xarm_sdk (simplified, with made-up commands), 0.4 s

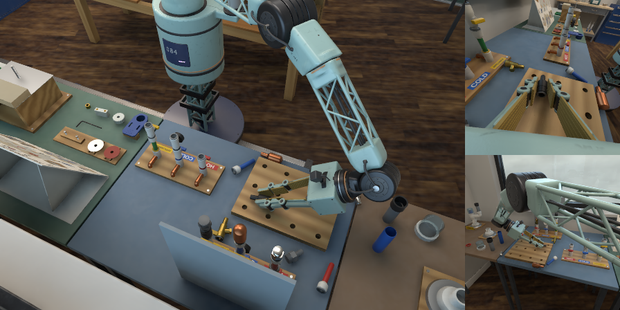R 652 623 51, 16 -81 -57, -98 -19 -1, 27. Base. Camera 1170 773 977, -54 -27 -80, -42 91 -2
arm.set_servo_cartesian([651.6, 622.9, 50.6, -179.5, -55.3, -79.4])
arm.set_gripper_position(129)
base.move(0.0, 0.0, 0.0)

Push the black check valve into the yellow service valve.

arm.set_servo_cartesian([650.3, 611.4, 95.7, -181.3, -50.3, -77.2])
arm.set_gripper_position(0)
